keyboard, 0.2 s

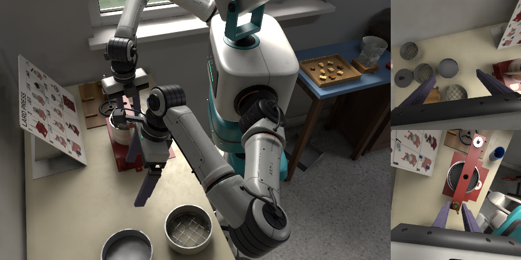R -185 758 775, 0 100 0, 86 0 51, 36. L -126 686 481, -33 94 -10, -29 0 96, 128. Base. Camera 997, 3 72 69, 100 -4 0

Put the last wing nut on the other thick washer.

R> r19 w1
